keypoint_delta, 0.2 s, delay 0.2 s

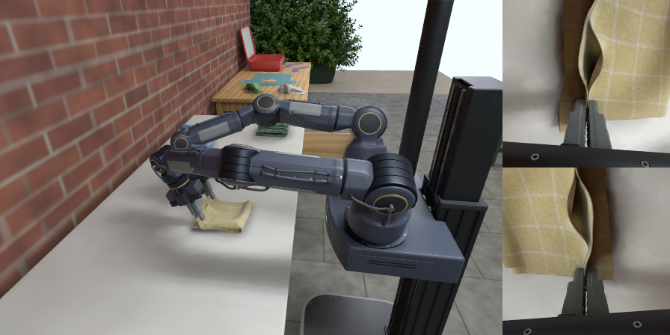R -163 622 997, 38 92 -8, -91 39 15, 2. L -184 623 872, 39 92 -5, 91 -39 -15, 2. Base. Camera 1457, -1 46 89, 100 3 0

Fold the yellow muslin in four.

R499503501497500500505497499 L499501500497502501505499499 B500500500
